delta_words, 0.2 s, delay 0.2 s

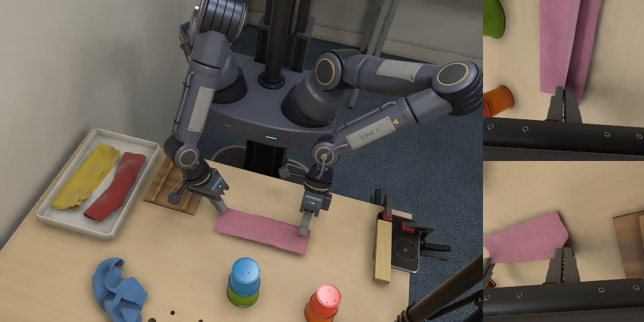R 0 952 639, 44 90 -8, -74 41 53, 2. L 217 951 576, -15 88 -46, 27 48 83, 2. Base. Camera 988, 4 76 64, 100 -6 0

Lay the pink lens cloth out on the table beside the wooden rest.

R right 3 down 9 away 5 tipnear 6 ccw 11 tipleft 6 open 1 L right 1 down 8 away 4 tipnear 5 tipleft 2 open 1 B500500500
